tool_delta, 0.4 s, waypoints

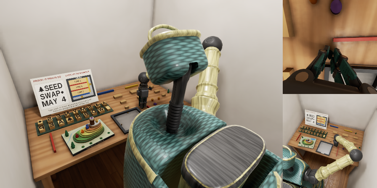R 43 705 1086, 0 100 -1, 35 -1 -94, 16. Base. Camera 740, 2 49 87, 100 -5 0

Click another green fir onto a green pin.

R500500490500500500484 B500500500
